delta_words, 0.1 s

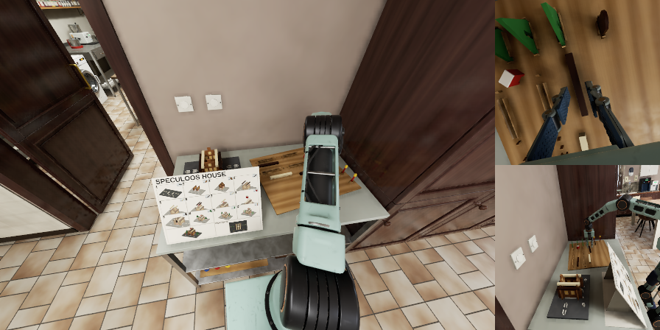R 371 681 685, 16 98 6, 31 0 -95, 33. Base. Camera 743, 0 70 72, 100 0 0

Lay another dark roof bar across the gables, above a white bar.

R right 3 down 19 away 1 tipaway 0 B500500500
